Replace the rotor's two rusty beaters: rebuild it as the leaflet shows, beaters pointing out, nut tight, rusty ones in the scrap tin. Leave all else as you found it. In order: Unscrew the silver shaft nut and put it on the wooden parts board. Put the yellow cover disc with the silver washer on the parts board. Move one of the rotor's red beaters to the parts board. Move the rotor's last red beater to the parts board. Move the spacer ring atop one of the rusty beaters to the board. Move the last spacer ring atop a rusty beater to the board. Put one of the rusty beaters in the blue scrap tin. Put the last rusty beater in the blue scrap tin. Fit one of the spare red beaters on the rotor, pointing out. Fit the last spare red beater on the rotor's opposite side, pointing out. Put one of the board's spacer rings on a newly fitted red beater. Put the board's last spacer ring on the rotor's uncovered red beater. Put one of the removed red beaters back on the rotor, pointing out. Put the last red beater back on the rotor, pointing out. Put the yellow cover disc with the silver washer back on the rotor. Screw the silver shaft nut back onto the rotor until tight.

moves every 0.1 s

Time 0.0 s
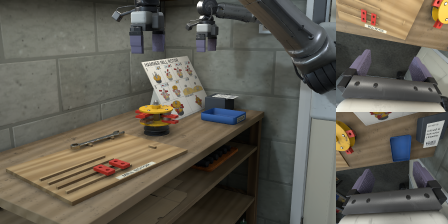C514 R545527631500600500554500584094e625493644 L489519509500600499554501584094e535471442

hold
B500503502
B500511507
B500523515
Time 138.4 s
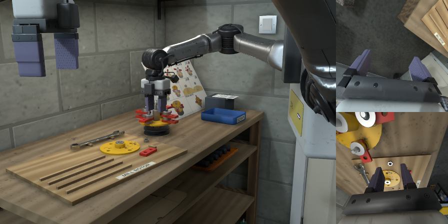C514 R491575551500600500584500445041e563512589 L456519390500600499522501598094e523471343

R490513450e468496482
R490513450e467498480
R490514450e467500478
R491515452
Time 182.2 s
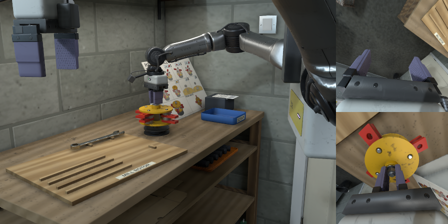C514 R491574586500600500444500583018e570511592 L456519390500600499522501598094e523471343

R500500500500500500513
hold
hold
hold
hold
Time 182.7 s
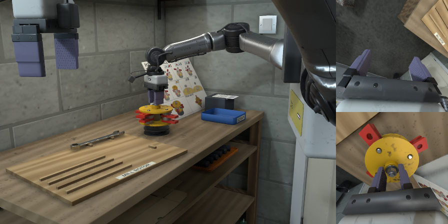C514 R491574585500600500444500583031e570511592 L456519390500600499522501598094e523471342

hold
R500500500500496500500
R500500500500476500500
R500500500500454500500
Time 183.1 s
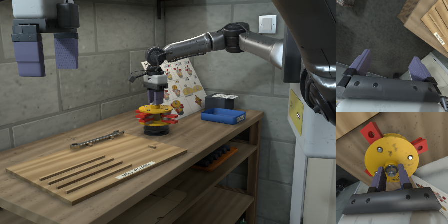C514 R491574585500600500433500574031e570512592 L456519390500600499522501598094e523471343

R500500500500443500500e500501500
R500500500500441500500
R499500500500441500500
R500500500500441500500
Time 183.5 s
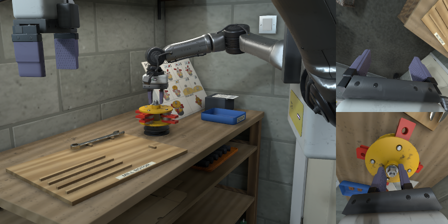C514 R491574585500600500400500509031e571513593 L456519390500600499522501598094e523471343

R500500500500440500500e502502501
R500500500500440500500
R500500500500440500500
R500500500500441500500e500501500
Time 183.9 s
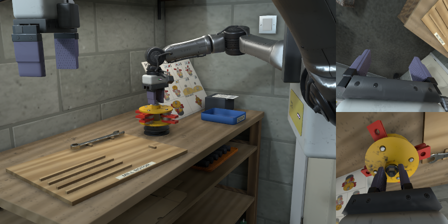C514 R490574585500600500437500422031e571514593 L456519390500600499522501598094e523471343

R500500500500441500500
R500499500500441500500
R500500500500441500500
R500500500500440500500e500500500
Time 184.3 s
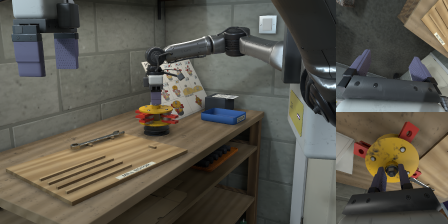C514 R490574585500600500508500400031e571515593 L456519390500600499522501598094e523471343

R500500500500440500500
R500500500500441500500
R500501500500441500500
R500500500500441499500
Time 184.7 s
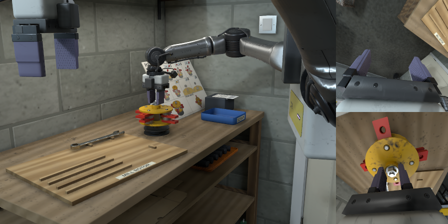C514 R490574585500600500582501442031e571516593 L456519390500600499522501598094e523471343

R500500500500440499500e500500500
R500500500500440500500
R500500500500440500500
R500500500500441500500
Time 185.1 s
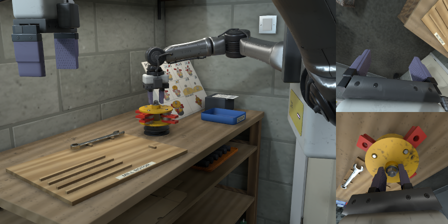C514 R491574585500600500593500536031e571517594 L456519390500600499522501598094e523471343

R500500500500441500500e500500500
R500500500500445499469
R500500500500465499500
R500500500500487500500
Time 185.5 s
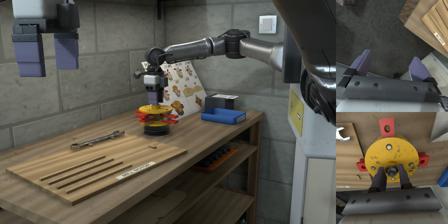C514 R490574585500600500545500589031e571518594 L456519390500600499522501598094e523471343

R500500500
R500500500500500500500
hold
R500500500500504500500
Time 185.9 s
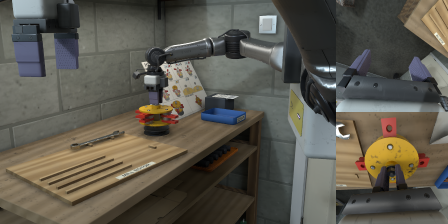C514 R491574585500600500544500590018e571518594 L456519390500600499522501598094e523471343

R500500500500523500500
R500500500500544500500
R500500500500554500500e499495499
R500500500500556500500
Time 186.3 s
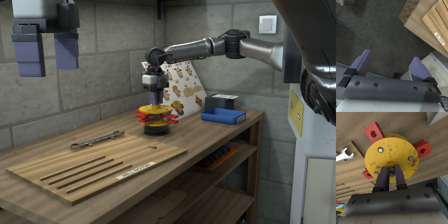C514 R491574585500600500583500555018e571517593 L456519390500600499522501598094e523471343

R500500500500556500500
R500500500500557500500
R500500500500557500500
R500500500500556500500e500495499
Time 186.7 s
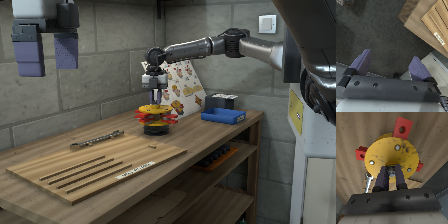C514 R490574585500600500597500476018e571517593 L456519390500600499522501598094e523471343

R500500500500556500500
R500500500500557500500
R500500500501557500500
R500500500501557500500
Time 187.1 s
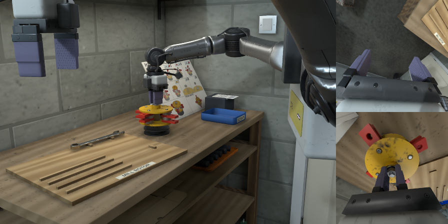C514 R490574585500600500548500412018e571516593 L456519390500600499522501598094e523471343

R500500500500556500500e501497500
R500500500500556500500
R500500500500557500500
R500500500500557500500e500496499
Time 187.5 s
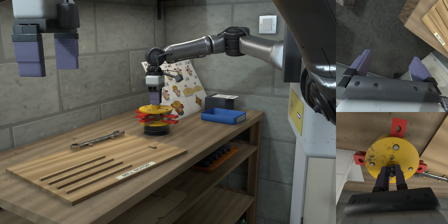C514 R490574585500600500467500406018e571515593 L456519390500600499522501598094e523471342

R500500500501556500500
R500500500501556500500
R500500500500557500500
R500500500500555500500e500495499
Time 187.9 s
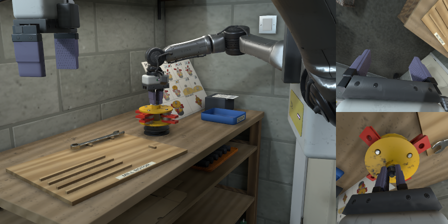C514 R490574586500600500408500460018e571514593 L456519390500600499522501598094e523471343

R500500499500545500500
R500500499500535500500
R500500499500530500500
R500500499500529500500
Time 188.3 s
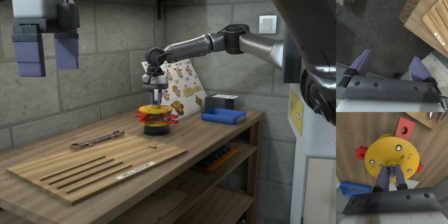C514 R491574586500600500401500516018e571513593 L456519390500600499522501598094e523471343

R500500500500529500500
R500500500500527500500
R500500500500518500500
hold
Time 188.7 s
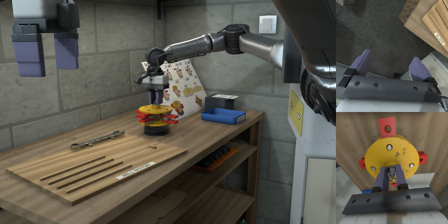C514 R490574585500600500413500549020e570513592 L456519390500600499522501598094e523471342

hold
hold
R500500500500500500512
hold
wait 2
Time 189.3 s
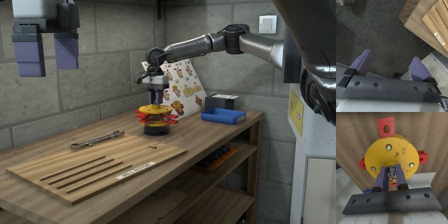C514 R490574585500600500413500549024e570513592 L456519390500600499522501598094e523471343

hold
hold
R500496500
R500490500
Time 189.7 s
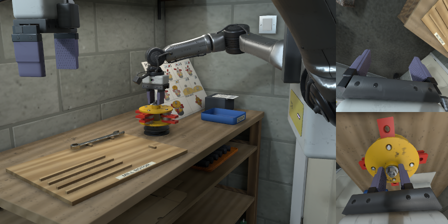C514 R490574585500600500413500549032e571513593 L456519390500600499522501598094e523471343

R500481500
R501471500e502486498
R504464497
R510462493
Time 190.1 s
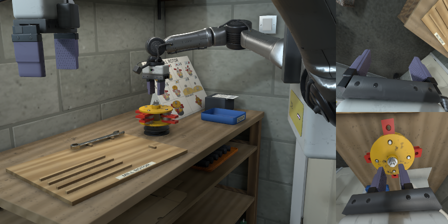C514 R491563585500600500413500549032e572508592 L456519390500600499522501598094e523471343

R517464488
R522466484
R525468482
R525469482
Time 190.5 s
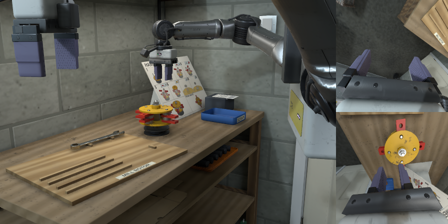C514 R500548579500600500413500549032e580504594 L456519390500600499522500598094e523471342

R521474485
R515482490
R509491494
R504496497
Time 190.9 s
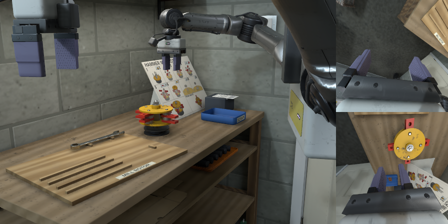C514 R507540574500600500413500549032e585503595 L456519390500600499522500598094e523471343

hold
hold
hold
hold
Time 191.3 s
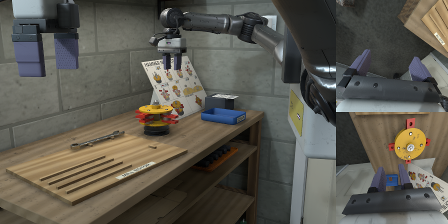C514 R507539574500600500413500549032e585503595 L456519390500600499522501598094e523471343

hold
hold
hold
hold
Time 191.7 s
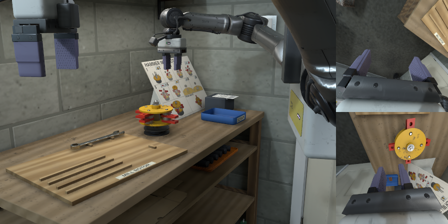C514 R507539574500600500413500549032e585503595 L456519390500600499522501598094e523471343

done
